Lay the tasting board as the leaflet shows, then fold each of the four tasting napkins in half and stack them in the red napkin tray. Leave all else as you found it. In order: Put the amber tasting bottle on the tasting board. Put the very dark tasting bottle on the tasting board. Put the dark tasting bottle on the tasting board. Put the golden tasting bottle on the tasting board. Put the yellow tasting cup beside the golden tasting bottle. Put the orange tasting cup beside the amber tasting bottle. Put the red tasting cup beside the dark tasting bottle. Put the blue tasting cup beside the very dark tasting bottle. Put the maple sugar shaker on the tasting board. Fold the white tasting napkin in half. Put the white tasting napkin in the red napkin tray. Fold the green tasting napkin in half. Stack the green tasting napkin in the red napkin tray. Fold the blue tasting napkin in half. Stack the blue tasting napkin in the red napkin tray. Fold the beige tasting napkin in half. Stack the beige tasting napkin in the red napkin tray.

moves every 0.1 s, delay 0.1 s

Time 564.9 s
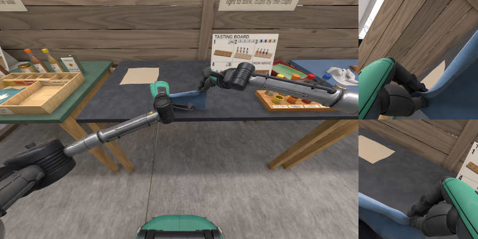C547 R525583375469591527493469595000t514539625i524548625m507550626r490543556l478542551e604541281 L477590375474575561504564423000t515462626i524449626m506450625r490457556l478458551e415576285 E500538

R500499528 L500497528497500500500
R500499531 L500498531497500500500
R500499531 L500498532497500500500
R500499528501501500500 L500499528497500500500
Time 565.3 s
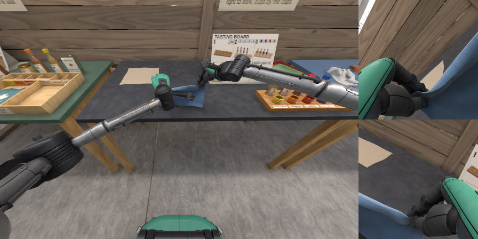C547 R525582386469591527493470595000t514539625i524548625m507550626r490543556l478542551e598541286 L477589386474577558504561421000t515462626i524449626m506450625r490457556l478458551e420573289 E500538

R500499522 L500499522
R500501512 L500500512
R500503502e498498501 L500502502
R500507492 L500507492
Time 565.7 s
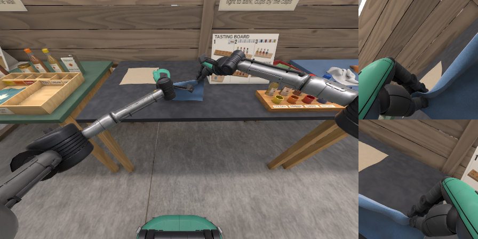C547 R525581396469591527493469595000t514539625i524548625m507550626r490543556l478542551e591541291 L477589396474579556504559419000t515462626i524449626m506450625r490457556l478458551e426570292 E500538

R501510487 L500512486502501500500e491506494
R501514483 L500514483e489508493
R500512482 L500514482502500500500e490509492
R499509482 L500511482502499500500
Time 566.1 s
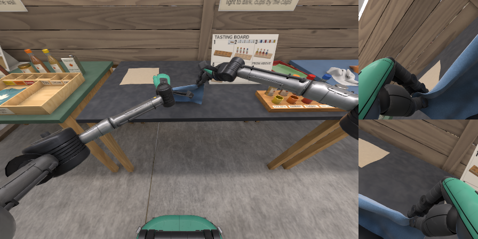C547 R525586391469591528494469595000t514539625i524548625m507550626r490543556l478542551e594542289 L477593391474578558503560420000t515462626i524449626m506450625r490457556l478458551e423573290 E500538

R500505482 L500506482502500500500
R500504481 L500505481501500500500
R500503481 L500504481501500500500
R500503482 L500503482502500500500
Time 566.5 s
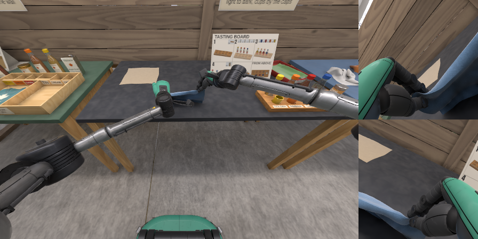C547 R525589383469591528494469595000t514539625i524548625m507550626r490543556l478542551e599544285 L477597383474576560503562422000t515462626i524449626m506450625r490457556l478458551e419576286 E500538

R500502483 L499503483502500500500
R500502484 L500504484
R500502484 L500503485501500500500e494502496
R500502485 L500503486502500500500e494501496
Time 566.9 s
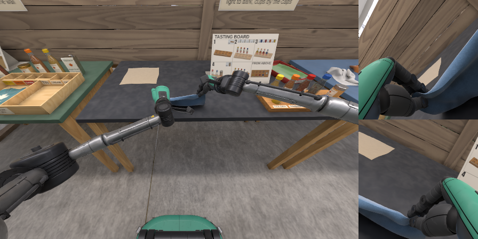C547 R525590376469591528494469595000t514539625i524548625m507550626r490543556l478542551e603546281 L477598376475575562503564423000t515462626i524449626m506450625r490457556l478458551e416579283 E500538

R500501487 L500502487502499500500
R500500490 L500502489
R500501493 L500502492501500500500
R500500496 L500501496
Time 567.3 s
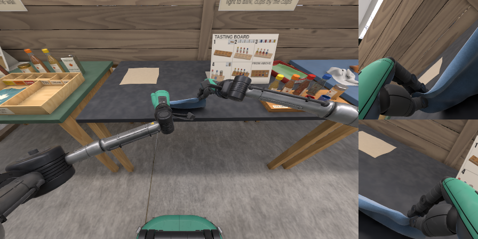C547 R525591371469591528494469595000t514539625i524548625m507550626r490543556l478542551e605546279 L477599370474573563504566425000t515462626i524449626m506450625r490457556l478458551e414580281 E500538

hold
hold
hold
R500500502e499496502
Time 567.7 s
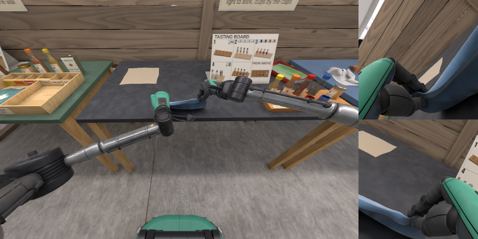C547 R525591370469591528494469595000t514539625i524548625m507550626r490543556l478542551e606546278 L477600369475573564504567426000t515462626i524449626m506450625r490457556l478458551e413580281 E500538

R500501505 L500500501
R499501508 L500500502
R499501509501500500500 L500500502
R499501510 L500501502
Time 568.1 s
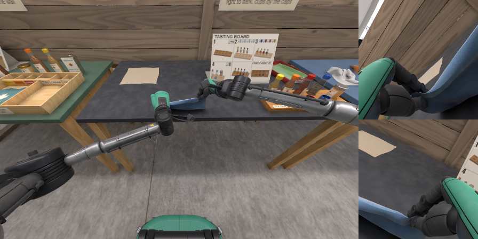C547 R524591372469591528494469595000t514539625i524548625m507550626r490543556l478542551e605545279 L477600370474573564504567426000t515462626i524449626m506450625r490457556l478458551e414580281 E500538

R499501510501500500500 L500501502
R499500511501500500500 L500500502
R499499510502500500500 L500500503
R499499510 L500500503
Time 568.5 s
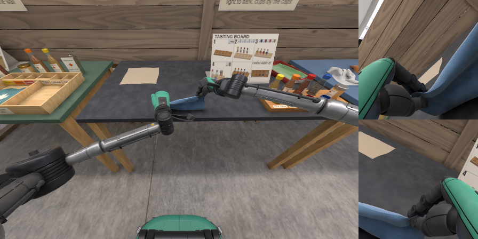C547 R524592377469591529493467594000t514539625i524548625m507550626r490543556l478542551e603546282 L477600371475573564504567426000t515462626i524449626m506450625r490457556l478458551e414580281 E500538

R499500510501500500500 L499500502
R499499509 L499500502
R499499506501500500500
R500499503
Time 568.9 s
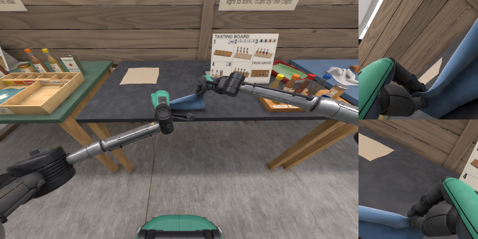C547 R524591381469590530493466594000t514539625i524548625m507550626r490543556l478542551e600546283 L477600372474573564504567426000t515462626i524449626m506450625r490457556l478458551e414580281 E500538

hold
hold
L500499500
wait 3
R500500499
R500502497501500500500 L500501499
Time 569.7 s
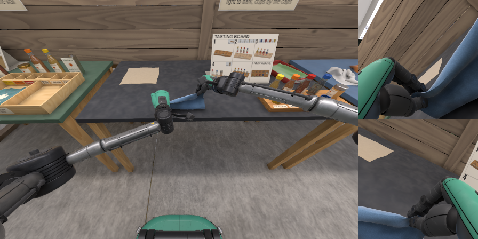C547 R524591381469590531493465594000t514539625i524548625m507550626r490543556l478542551e600547284 L477600372474573564504567426000t515462626i524449626m506450625r490457556l478458551e414580282 E500538

R501504495502500500500 L500501497
R501507492503500500500 L500502496501500500500
R501509490504500500500 L500502495
R501509489504500500500 L500503495501500500500
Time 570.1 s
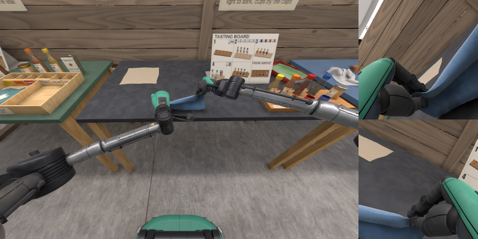C547 R524593379469589533493463593000t514539625i524548625m507550626r490543556l478542551e601549282 L477601371475572564504567426000t515462626i524449626m506450625r490457556l478458551e414580281 E500538

R501509489504500500500 L500504494501500500500
R501510488505500500500 L500505493502500500500
R501510488506500500500e506509491 L500505493
R501509489505500500500 L500505493502500500500
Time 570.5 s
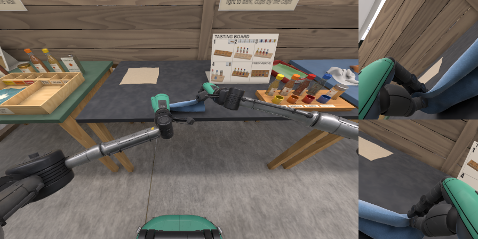C547 R524597375470587539493457590000t514539625i523548625m507550626r490543556l478542551e604553278 L477602369475571566504569427000t515462626i524449626m506450625r490457556l478458551e413582280 E500538

R500509489505500500500 L500505493
R501509489505500501500 L500506493502500500500
R501510488505500501500 L500505493
R501509488505500500500 L500505493502500500500
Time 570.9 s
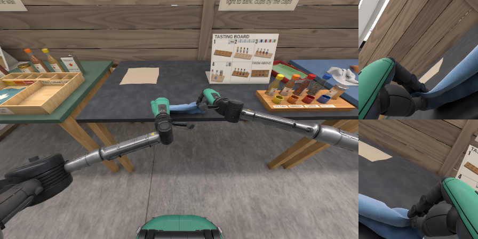C547 R525601370469583546493450586000t514539625i523548625m507550626r490543556l478542551e606558275 L477605366475569568504570429000t515462626i524449626m506450625r490457556l478458551e413583278 E500538

R500509488504500500500 L500505493502500500500e499500499
R501508489504500500500 L500505493502499500500
R501508489504500500500 L500504493502499500500
R501508490503500500500 L501504493502500500500
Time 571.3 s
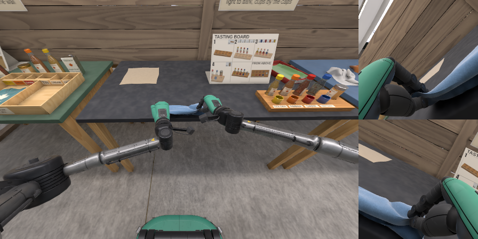C547 R525605366469580551493444583000t514539625i523548625m507550626r490543556l478542551e608562270 L477607363474567569504572431000t515462626i524449626m506450625r490457556l478458551e412584277 E500538

R500505492503500500500 L500503495
L499502498501500500500
hold
L500500500
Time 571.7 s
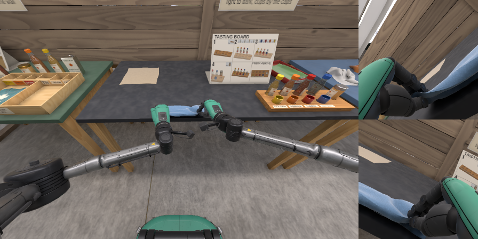C547 R525607363469578555493441580000t514539625i523548625m507550626r490543556l478542551e608565268 L477608361474566571504574433000t515462626i524449626m506450625r490457556l478458551e412585276 E500538

hold
hold
hold
R500501497502500500500 L500500498501500500500
R500502495504500500500 L500501496503500500500
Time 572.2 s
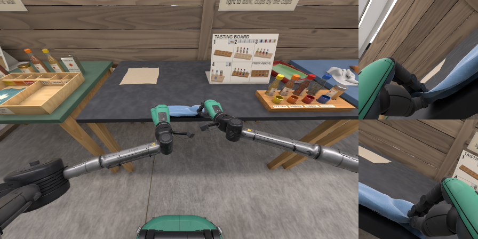C547 R525607363470578555493441580000t514539625i523548625m507550626r490543556l478542551e608564268 L477608361474566571504574433000t515462626i524449626m506450625r490457556l478458551e412585276 E500538

R500504493505500500500 L500503494505500501500
R501504491507500500500 L500503493506500500500
R501504490508500500500 L500504492506500500500
R500503491507500500500 L500504492506500500500
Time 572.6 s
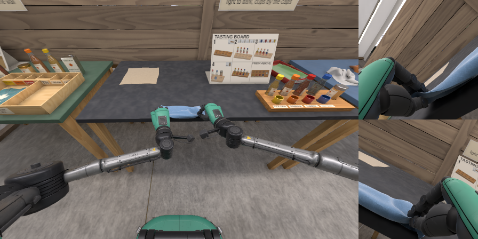C547 R525608360470573561493434575000t514539625i523548625m507550626r490543556l478542551e609567265 L477609359474560576504579438000t515462626i525449626m506450625r490457556l478458551e412586274 E500538

R500503492506500501500 L500503493505500500500
R500502494505500501500 L500502495504500500500
hold
hold
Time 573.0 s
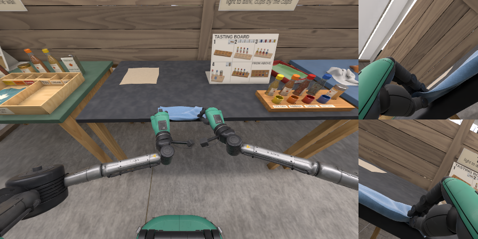C547 R525609357469568567493428569000t514539625i523547625m507550626r490543556l478542551e609571262 L477610356474555579503583444000t515462626i525449626m506450625r490457556l478458551e412587273 E500538

hold
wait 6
R500499500501500500500t504529486i497490495m498489492r500499501l500500501
R501498500502500501500t502507496i501509502m499506498r500498503l500500503
R501498500503500502500t501483499i501526501m499520500r500499505l501498506
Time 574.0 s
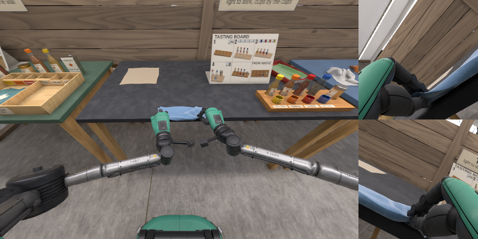C547 R525609357469567568493428569000t514539625i525548625m507551626r490543557l478542552e609571262 L477610356474555579503583444000t515462626i525449626m506450625r490457556l478458551e412588273 E500538

R501497499504500502500t501475500i499530500m499523500r500498508l501498507e500500500
R500497497505501502500t500473501i499520499m500519500
R500496495505501502500t500486500i499511499m500512500r500499504l500499503
R499497492505501501500t500496500i499504500r500500502
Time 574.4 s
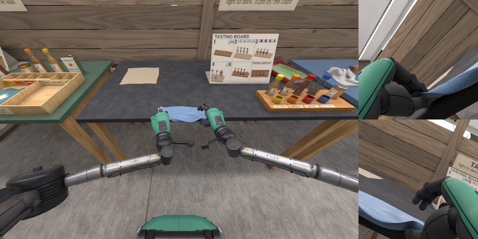C547 R526608356468562572496423564045t515516625i524577625m506575625r490540565l479539559e609571261 L477610356474555579503583444000t515462626i525449626m506450625r490457556l478458551e412588273 E500538

R501498490505502501500
R500502488506502501500
R500504488507502501500
R500508489507502501500i500499500
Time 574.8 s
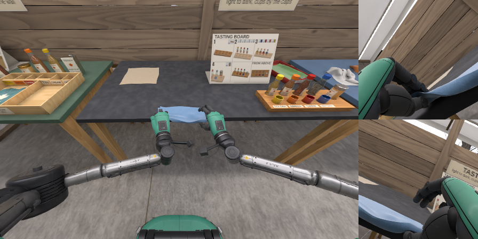C547 R526607352469555577499418558050t515514625i523580626m506579626r490540566l478539560e609573259 L477610356474555579503583444000t515462626i525449626m506450625r490457556l478458551e412588273 E500538

R500512490507501501500
R500514494506501500500
R500514497505500500500
R500512499504500500500
